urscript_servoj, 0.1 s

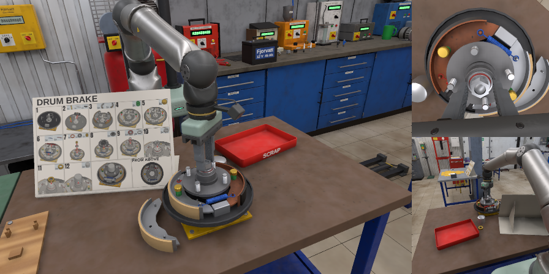R joints 13 57 31 61 -28 69 -24, 710 19 146, 0 0 -100, 64 -77 0, 36. Torso joints 586. Camera 1232 -169 487, -84 31 -44, 37 93 -6
servoj([0.2351, 0.9886, 0.5482, 1.0704, -0.4889, 1.2005, -0.4152])
rq_move(171)
set_torso([0.586])

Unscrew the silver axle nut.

servoj([0.1889, 0.9693, 0.4478, 1.0686, -0.3987, 1.1828, 0.0032])
